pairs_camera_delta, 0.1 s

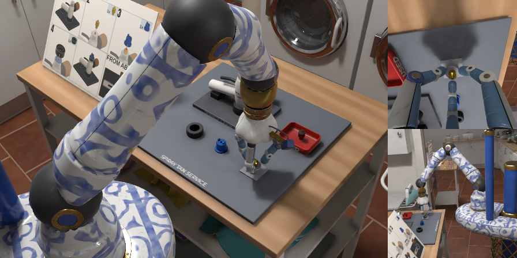R 141 73 1091, 5 74 68, -98 15 -9, 29, tips 0 -22 147, 20 11 147, -19 11 147. Base. Camera 1699, -5 -73 -68

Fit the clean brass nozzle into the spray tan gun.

position x=+0 y=+0 z=+0 grip=-9 thumb thumb_x=+0 thumb_y=+5 thumb_z=+0 index index_x=-5 index_y=-3 index_z=+0 middle middle_x=+5 middle_y=-3 middle_z=+0 | base forward=+0 left=+0 turn_left=+0.0
